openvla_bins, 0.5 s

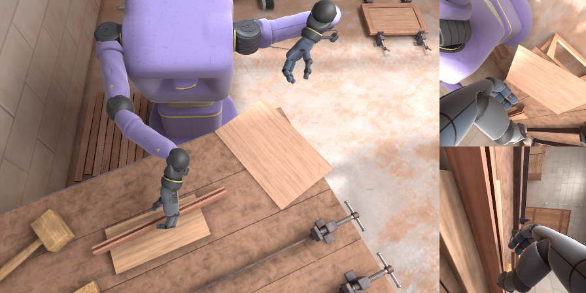R -193 222 991, -69 58 43, 44 81 -38, 45, tips 17 9 105, 26 70 106, 7 70 106. L 255 -225 1015, -3 100 -9, 69 -4 -72, 38, tips 17 -14 105, 26 -67 106, 7 -67 106. Camera 1079, 1 -43 -90

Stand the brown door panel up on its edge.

69 75 127 128 128 128 139 128 128 128 128 128 128 128 128 128 185 117 187 90 179 128 118 128 128 128 128 128 128 128 128 128
